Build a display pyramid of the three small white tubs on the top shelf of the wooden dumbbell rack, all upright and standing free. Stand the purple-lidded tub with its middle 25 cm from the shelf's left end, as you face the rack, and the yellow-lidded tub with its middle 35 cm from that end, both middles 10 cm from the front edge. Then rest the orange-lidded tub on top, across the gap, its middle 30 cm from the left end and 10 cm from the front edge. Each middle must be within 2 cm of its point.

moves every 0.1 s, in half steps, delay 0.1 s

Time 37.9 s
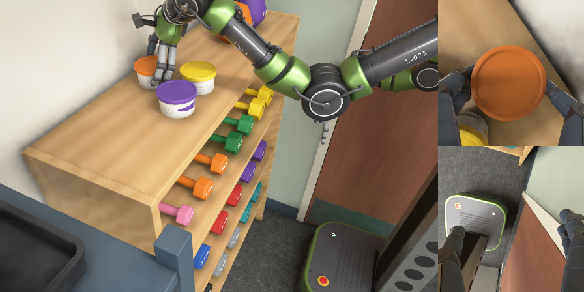C541 R614717530497600500510500600126t500425646i512574647m488574647e680629498 L460597435462592498463487592078t500546645i512451647m488452647e559595409

L512406492500496500500t500492500i500510500m500510500
L527388481500490500500
L554398460500484500500
L582428439500480500500
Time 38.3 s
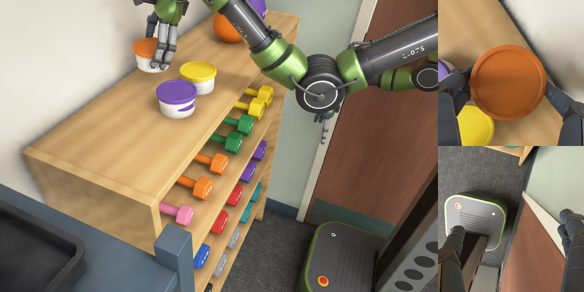C541 R614717530498600500510500600126t500425646i512574647m488574647e680629498 L463580432462592496459487590075t500545646i512452647m488452647e555589409

L599472425500478500500
L601504424500480500500
L582528439499484499500
L556536459499490499500
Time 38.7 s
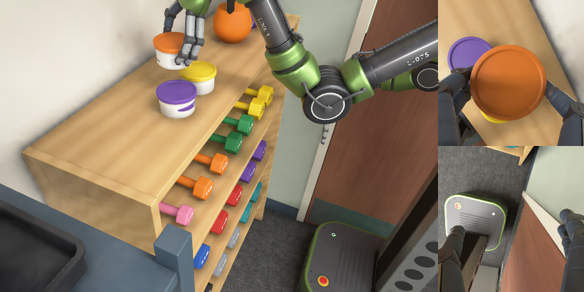C541 R614717530497600500510500600126t500425646i512574647m488574647e680629498 L477577421462592493450486586075t500545646i512452647m488452647e559595406

L530528479
hold
hold
hold
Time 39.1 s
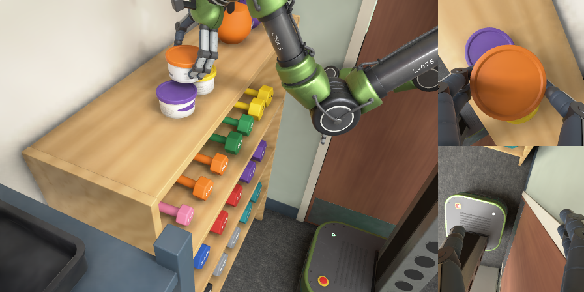C541 R614717530498600500510500600126t500425646i512574647m488574647e680629498 L482582417462592491447487584075t500545646i512452647m488452647e564601404

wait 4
L504498501
hold
hold
L504500498
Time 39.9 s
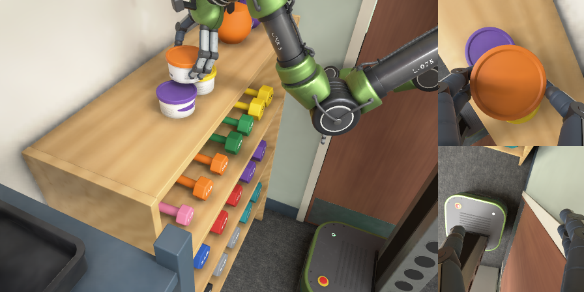C541 R614717530498600500510500600126t500425646i512574647m488574647e680629498 L482582417463592491447487584075t500545646i512452647m488452647e564601404

L503504500
L503508500
L501510501
L503512500
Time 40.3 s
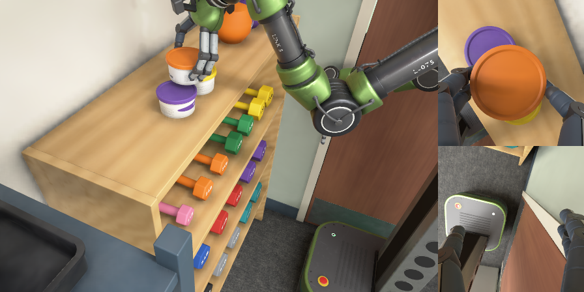C541 R614717530497600500510500600126t500425646i512574647m488574647e680629498 L482583417463592491447487584075t500545646i512452647m488452647e565602404

L503510500
hold
hold
L503496500
hold
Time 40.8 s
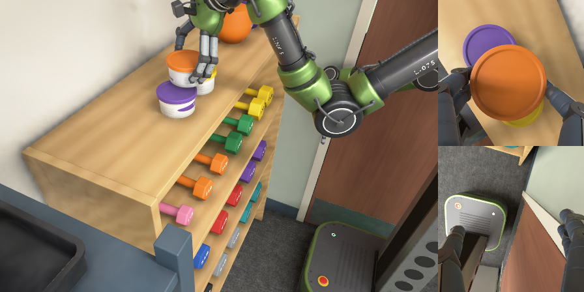C541 R614717530497600500510500600126t500425646i512574647m488574647e680629498 L482585417463592491447487584075t500545646i512452647m488453647e566603404

hold
L503498500
hold
hold
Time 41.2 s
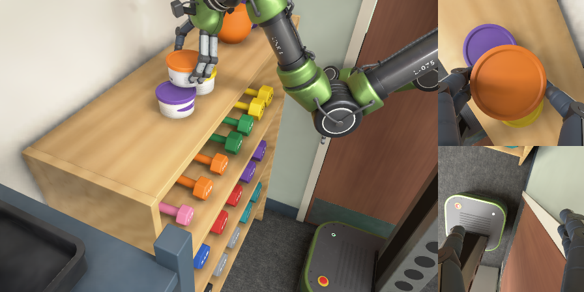C541 R614717530497600500510500600126t500425646i512574647m488574647e680629498 L482584417463592491447487584075t500545646i512452647m488453647e566603404

hold
L503500500t500496500i500504500m500504500
L503504500t500501500i500501500m500500501
Lt500501500i500498500m500498500
Lt500502500i500497500m500497500
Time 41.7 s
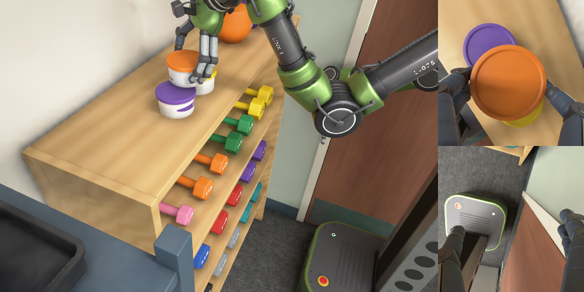C541 R614717530497600500510500600126t500425646i512574647m488574647e680629498 L482585417463592491447487584077t500546645i512452647m488452647e566603404

Lt500503500i500496500m500496500
Lt500510500i500492500m500493500
L503498500t500518500i500485500m500485500
Lt500523500i500483501m500483500
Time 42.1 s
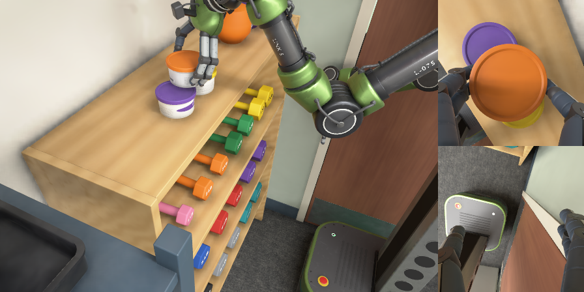C541 R614717530497600500510500600126t500425646i512574647m488574647e680629498 L482585417463592491447487584091t500553646i512445647m488446647e566603404

Lt500516500i500487500m500485499
Li500492499
Lt500499499i500500499m500500499
Lt500497500
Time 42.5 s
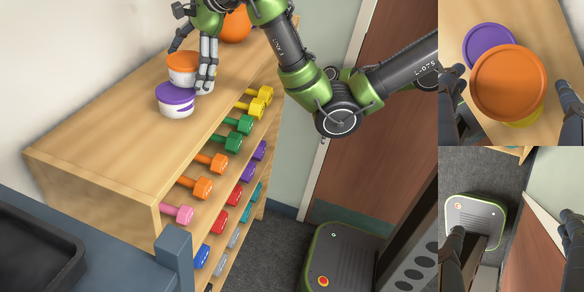C541 R614717530497600500510500600126t500425646i512574647m488574647e680629498 L482585417463592491447487584126t500573646i512429647m488429647e566603404

Lt500498500m500502500
hold
L503494500
L503480500
L501462496500498500500
L499440480500496500500
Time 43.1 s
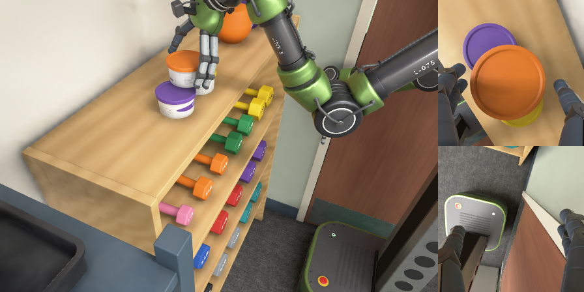C541 R614717530497600500510500600126t500425646i512574647m488574647e680629498 L482583417463592491447487584122t500570646i512431646m488431647e565602404

L493428459500492500500
L486430431500486500500
L482440409500482500500
L477456391500480500500
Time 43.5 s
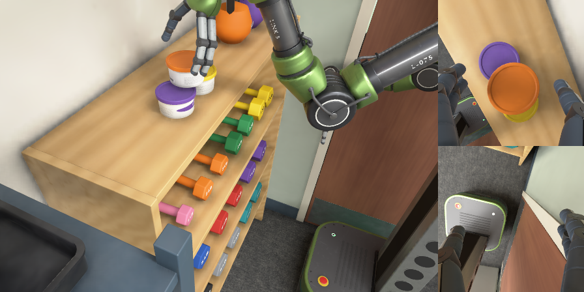C541 R614717530497600500510500600126t500425646i512574647m488574647e680629498 L480572407463592488442487580122t500570646i512431646m488431647e558594399

L477466385500480500500
L477474388500480500500
L479478398500482500500
L482482415500486500500
